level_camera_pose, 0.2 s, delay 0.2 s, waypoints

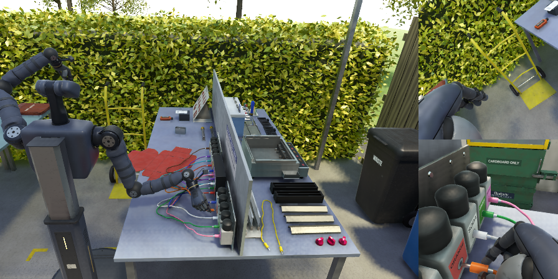R 41 1011 1159, 58 81 0, 0 0 -100, 0, tips 13 36 124, 16 58 126, 7 45 62, -10 43 56, -22 42 51. L -873 493 1692, 0 100 0, 6 0 -100, 96, tips 15 12 123, 21 -106 124, 4 -106 125, -13 -107 122, -28 -104 102. Base. Camera 1081, 2 45 89, 100 -4 0
R510753540558581500500500400000t500500500i500500500m500500500r500500500l500500500 L282623673500600500506500400096t500500500i500500500m500500500r500500500l500500500 B500500500

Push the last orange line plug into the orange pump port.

R513752540558581500500501400001t504533484i507467481m500500501r500500499l501499500 B499500500
